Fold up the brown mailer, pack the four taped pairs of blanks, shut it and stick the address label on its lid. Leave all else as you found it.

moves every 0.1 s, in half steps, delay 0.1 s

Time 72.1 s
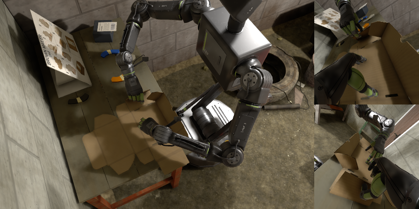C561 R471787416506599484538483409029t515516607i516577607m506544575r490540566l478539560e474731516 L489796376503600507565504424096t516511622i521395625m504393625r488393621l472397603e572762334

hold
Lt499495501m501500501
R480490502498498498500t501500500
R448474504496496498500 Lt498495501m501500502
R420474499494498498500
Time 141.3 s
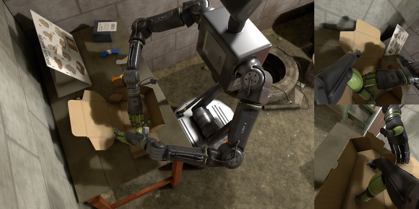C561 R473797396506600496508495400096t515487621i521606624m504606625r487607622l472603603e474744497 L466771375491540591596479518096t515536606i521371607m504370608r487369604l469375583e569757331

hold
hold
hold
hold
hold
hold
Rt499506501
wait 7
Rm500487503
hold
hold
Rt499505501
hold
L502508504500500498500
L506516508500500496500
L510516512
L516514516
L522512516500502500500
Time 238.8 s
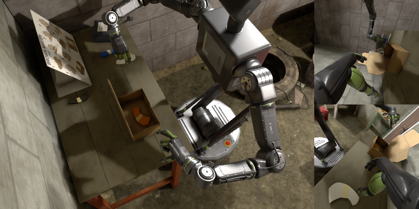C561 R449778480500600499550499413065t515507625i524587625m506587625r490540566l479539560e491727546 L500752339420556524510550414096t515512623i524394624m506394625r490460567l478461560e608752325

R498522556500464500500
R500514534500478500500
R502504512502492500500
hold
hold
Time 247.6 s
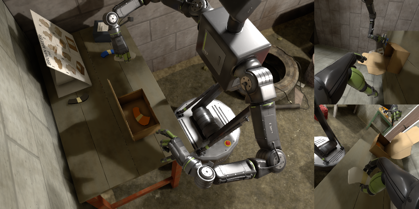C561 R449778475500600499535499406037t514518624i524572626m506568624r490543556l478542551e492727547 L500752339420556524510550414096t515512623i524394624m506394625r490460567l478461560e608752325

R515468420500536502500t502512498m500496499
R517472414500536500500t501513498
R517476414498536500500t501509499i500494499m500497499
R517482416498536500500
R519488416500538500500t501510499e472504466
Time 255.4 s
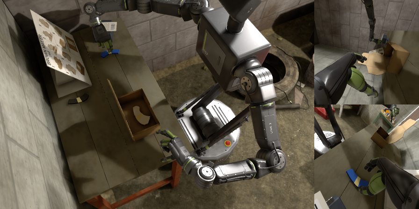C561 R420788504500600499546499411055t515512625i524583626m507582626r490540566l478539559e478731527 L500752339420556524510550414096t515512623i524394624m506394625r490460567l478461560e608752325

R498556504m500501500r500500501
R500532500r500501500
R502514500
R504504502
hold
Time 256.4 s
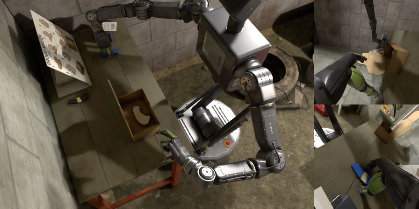C561 R420797505500600499545499411051t515513625i524580626m507578625r490540566l479539560e477734522 L500752339420556524510550414096t515512623i524394624m506394625r490460567l478461560e608752325

Ri500494500m500495500
Rt500505500m500495500
Ri500494500m500495500
Rt500505500i500493500m500495500
Rt500505500i500493500m500495500
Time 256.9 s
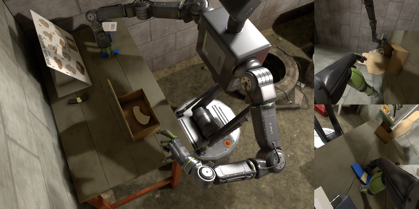C561 R420797505500600499545499411041t515517625i524575626m506571625r490540566l479539560e477734522 L500752339420556524510550414096t515512623i524394624m506394625r490460567l478461560e608752325

Rt500506500i500492499m500495500
Rt500506500i500491499m500495500
Rt500506500i500492500m500495500
Rt500507500i500494500m500495500
Rt500502500i499500500m500497500
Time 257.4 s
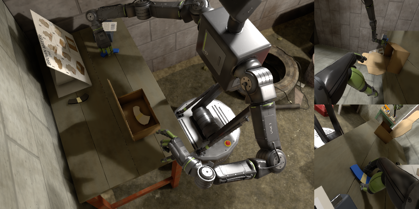C561 R420797505500600499545500411029t515520625i524566626m507564626r490540566l479539560e477734522 L500752339420556524510550414096t515512623i524394624m506394625r490460567l478461560e608752325

Rt501507499i499497499m500498499l500500499
Rt501512497i499495498m500497498r500500497l500500498
Rt501515496i499493498m499495497l500500497
Rt501515497r500500497
Rt501515497m499494498r500500497l501501497
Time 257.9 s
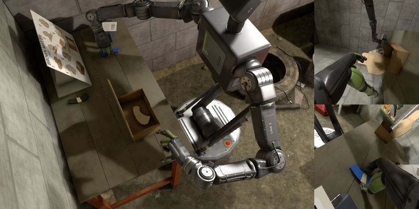C561 R420797505500600500545500411027t515521624i524565625m506563625r490540563l479539557e477734522 L500752339420556524510550414096t515512623i524394624m506394625r490460567l478461560e608752325

Rr500500497
Rr500500497l501501498
Rr500500497l500500498
hold
Rr500501497l500500498
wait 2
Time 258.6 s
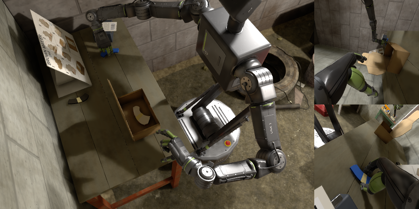C561 R420797505500600500545500411027t514521624i524565625m506563625r490541557l479540552e477734522 L500752339420556524510550414096t515512623i524394624m506394625r490460567l478461560e608752325

Rr499501499l500501499
hold
hold
Rr500501499l500501499
hold
hold
hold
hold
hold
hold
hold
hold
hold
hold
hold
hold
hold
hold
Rt500515497r500501500
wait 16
R504480500
R504458500500502500500e506480530
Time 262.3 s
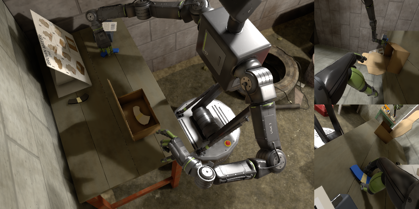C561 R420796505500600500545500411027t513522624i523565625m506564625r490543556l478542551e477734523 L500752339420556524510550414096t515512623i524394624m506394625r490460567l478461560e608752325

R504450498500506500500
R506456494500512500500
R512460482500518500500
R520462468500522500500
R526466454498524502500
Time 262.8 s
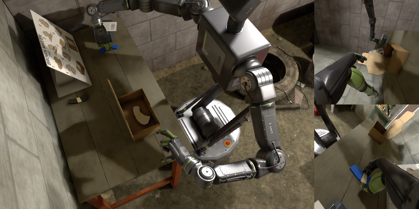C561 R422785501500600500533500406027t513522624i523565625m506564625r490543556l478542551e483730535 L500752339420556524510550414096t515512623i524394624m506394625r490460567l478461560e608752325

R532466442498524502500
R541468432500524500500
R545468422500524500500
R547472416498524500500
R549474412498524500500e510488514
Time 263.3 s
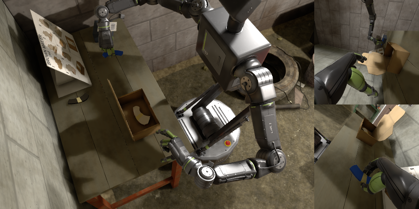C561 R432777482499600500511500401027t513522624i523565625m506564625r490543556l478542551e490728545 L500752339420556524510550414096t515512623i524394624m506394625r490460567l478461560e608752325

R551476408498524500500e502488506
R551478406498524500500
R551482404500524500500
R549484406500524500500
R547488412498524500500
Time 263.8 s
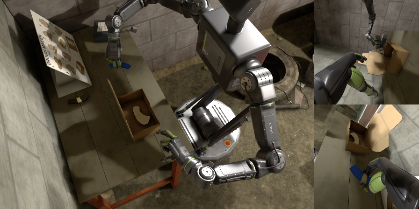C561 R445772456499600500489500401027t513522624i523565625m506564625r490543556l478542551e488727543 L500752339420556524510550414096t515512623i524394624m506394625r490460567l478461560e608752325

R545490414498526500500
R541492418498526500500
R539496420498526500500t502514497
R535498418500524500500
R535498414500524500500
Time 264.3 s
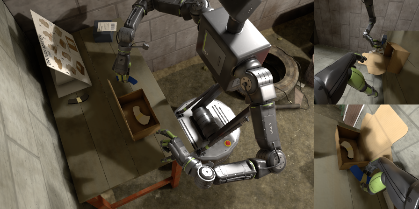C561 R456771433500600500466500406027t513522624i523565625m506564625r490543556l478542551e480731530 L500752339420556524510550414096t515512623i524394624m506394625r490460567l478461560e608752325

R535498414498526500500e467514420
R535500414498526500500
R531500416498524502500
R529502422500524500500
R527500430500526500500
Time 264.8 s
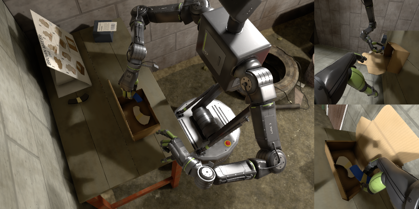C561 R465771409500600500446500416027t513522624i523565625m506564625r490543556l478542551e473736506 L500752339420556524510550414096t515512623i524394624m506394625r490460567l478461560e608752325

R525504438498524500500
R522514448498520500500
R520528458500516500500
R516546470500512502500
R510560480500510502500e512528478
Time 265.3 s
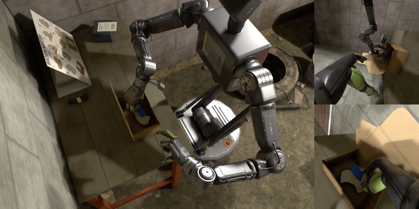C561 R470778396499600500432500427027t513522624i523565625m506564625r490543556l478542551e473742489 L500752339420556524510550414096t515512623i524394624m506394625r490460567l478461560e608752325

R504562492e512526492
R502556500e512526502
R502540504e508520504
R502520502t502510499i500495499m500495498
R500508502t501503500i500498500m500498500
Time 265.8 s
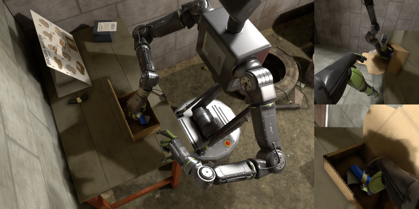C561 R471791394499600500430500429027t514522624i524565625m506564625r490543556l478542551e476748489 L500752339420556524510550414096t515512623i524394624m506394625r490460567l478461560e608752325

R500500502t500499500i500501500m500501500
Rt500497500i500503500m500503500
Rt500496500i500505500m500505500
Rt500493500i500511500m500512500r500498503l500498504
Rt501497500i500508500m500510500r500499503l500499503
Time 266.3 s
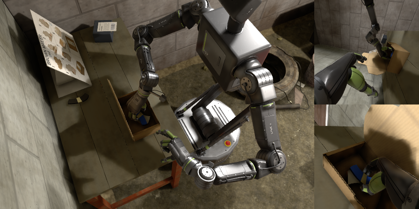C561 R471792394499600500430500429039t514517625i524571626m506570626r490543557l478541551e476748489 L500752339420556524510550414096t515512623i524394624m506394625r490460567l478461560e608752325

Rt501500500r500498506l501498506
Rt501503500
Rl500500503
Rr500500502l500500502
Rr500500502l500500502
Rr500500502
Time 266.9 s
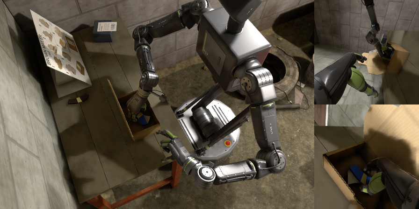C561 R471791394499600500430500429043t515518625i524576626m506576626r490541564l478539559e476748489 L500752339420556524510550414096t515512623i524394624m506394625r490460567l478461560e608752325

Rr500500502
hold
Rr500499501
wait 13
R500454502500502500500
R500412506498506500500
R498406520498518500500
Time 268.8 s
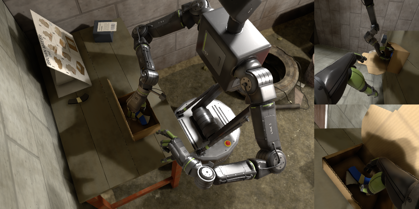C561 R471782394499600499428499430043t515518625i524576626m506576626r490540566l478539559e474744488 L500752339420556524510550414096t515512623i524394624m506394625r490460567l478461560e608752325

R494428538500532500500t500497500i500504500m500503500
R488454552500538500500e492478512
R479476564500538500500
R469488576502538500500
R465494586502538498500
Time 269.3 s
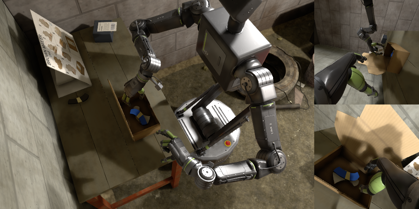C561 R466771409499600500410499457049t515515625i524579626m506579626r490540566l478539559e473740494 L500752339420556524510550414096t515512623i524394624m506394625r490460567l478461560e608751325

R463494590500538500500
R463494590500538500500e503492560
R465492584500538500500
R467490574500538500500
R467490564502538500500
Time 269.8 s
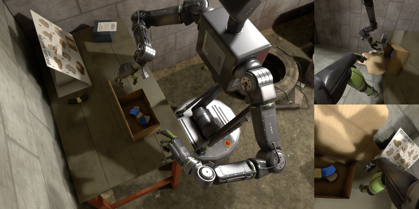C561 R456769431500600500400499492049t515515625i524580626m506579626r490540566l478539559e474739509 L500752339420556524510550414096t515512623i524394624m506394625r490460567l478461560e608752325

R464488556502538500500e498478522
R458484550500536500500e492458520
R452482546500536500500e490450516
R450484538500538500500e490454506
R448484530500538500500e488452492
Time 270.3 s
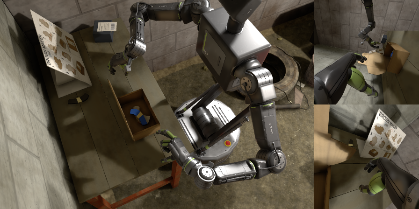C561 R444766444500600500404500528049t515515625i524580626m506579626r490540566l478539559e473729514 L500752339420556524510550414096t515512623i524394624m506394625r490460567l478461560e608752325

R450486518500538500500e486454480
R454488506500536500500e486460470
R458492494500536500500e486464458
R460496482500538502500e486466444
R462498466500538502500e487462426
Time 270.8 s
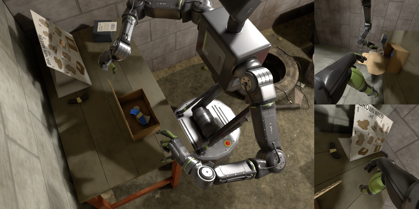C561 R431764444500600500420500560049t515515625i524580626m506579626r490540566l478539559e469718504 L500752339420556524510550414096t515512623i524394624m506394625r490460567l478461560e608751325

R460500452500536500500e491464408 Le498502498
R461498440500536500500e497468390 Le498500498
R465496436500536502500e507478384
R480496458500522502500
hold
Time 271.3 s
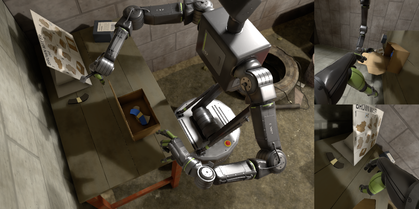C561 R422764429500600501442499582049t515515625i524580626m506579626r490540566l478539559e469711479 L500752339420556524510550414096t515512623i524394624m506394625r490460567l478461560e608751325

R500498506
hold
R500498504500500500500
hold
hold
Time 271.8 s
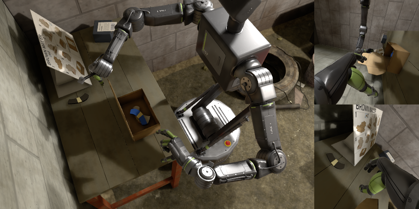C561 R421764430500600501442499582049t515515625i524580626m506579626r490540566l478539559e469711479 L500752339420556524510550414096t515512623i524394624m506394625r490460567l478461560e608751325

R502498502
hold
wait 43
B501500500
B508499500
B520498501
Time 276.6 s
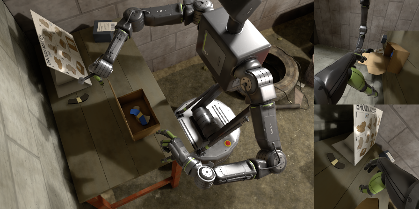C561 R421764430500600501442499582049t515515625i524580626m506579626r490540566l478539559e467711478 L500752339420556524510550414096t515512623i524394624m506394625r490460567l478461560e607751324

B533497502
B541496502
B544496502
B540496502
B532497502
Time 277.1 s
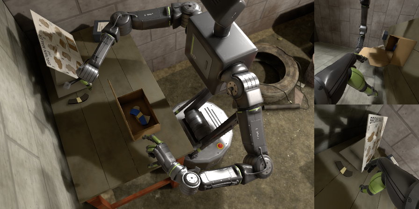C561 R402764422500600501442499581049t515515625i524580626m506579626r490540566l478539559e448712470 L481753331420556523511550414096t515512623i524394624m506394625r490460567l478461560e588751317

B518498501
hold
hold
hold
hold
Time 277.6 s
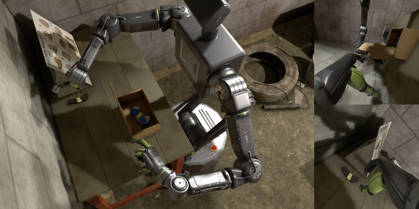C561 R397763420500600501442499581049t515515625i524580626m506579626r490540566l478539559e443711469 L477752330420555523510550414096t515512623i524394624m506394625r490460567l478461560e585751316

hold
hold
hold
hold
hold
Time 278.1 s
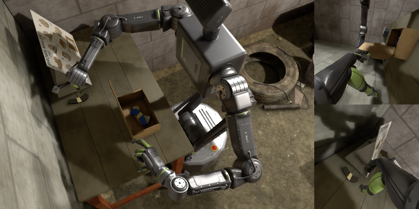C561 R396764419500600501442499581049t515515625i524580626m506579626r490540566l478539559e443711469 L476752329420556523511550414096t515512623i524394624m506394625r490460567l478461560e584751316

hold
hold
hold
hold
hold
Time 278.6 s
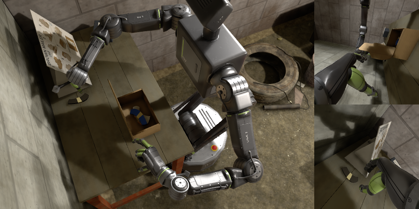C561 R396764419500600501441499581049t515515625i524580626m506579626r490540566l478539559e443711469 L476752329420556523511550414096t515512623i524394624m506394625r490460567l478461560e584751316

hold
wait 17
R490526500500504500500
R478552496498508500500
R476564496498510500500
R480562500498510502500
